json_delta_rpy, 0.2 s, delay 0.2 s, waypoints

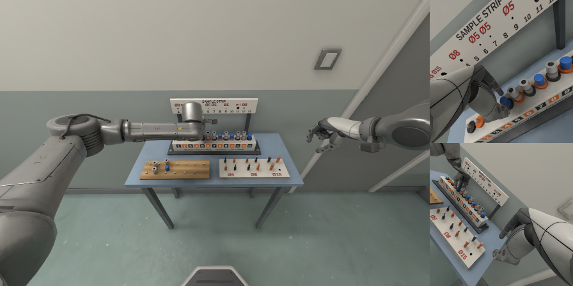R 510 -358 231, 19 7 -98, 92 34 21, 17, tips 15 28 134, 17 73 135, 7 47 80, -11 44 72. L 730 68 92, 3 -1 -100, -100 -1 -3, 17, tips 15 -27 134, 16 -74 136, 7 -46 77, -11 -43 70. Base. Head 0 43. Camera 138 -2 594, 72 0 -69, 0 -100 0

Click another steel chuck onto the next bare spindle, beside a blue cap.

{"right": {"position": {"x": -0.1, "y": 0.5, "z": 0.2}, "rotation": {"roll": -0.2, "pitch": 0.6, "yaw": -0.7}, "thumb": {"thumb_x": -0.2, "thumb_y": 0.0, "thumb_z": 0.1}, "index": {"index_x": -0.9, "index_y": 0.6, "index_z": 0.2}, "middle": {"middle_x": -0.1, "middle_y": 0.0, "middle_z": -0.1}, "ring": {"ring_x": 0.0, "ring_y": 0.0, "ring_z": 0.4}}, "left": {"position": {"x": -17.8, "y": 20.8, "z": 16.1}, "rotation": {"roll": -0.1, "pitch": -0.3, "yaw": 0.0}, "thumb": {"thumb_x": 0.3, "thumb_y": 0.0, "thumb_z": 0.0}, "index": {"index_x": -0.1, "index_y": 0.4, "index_z": -0.1}, "middle": {"middle_x": -0.3, "middle_y": -0.2, "middle_z": 3.6}, "ring": {"ring_x": 0.0, "ring_y": -0.1, "ring_z": 0.6}}, "base": {"forward": 0.0, "left": 0.2, "turn_left": 0.0}, "head": {"pan": -0.1, "tilt": -0.1}}
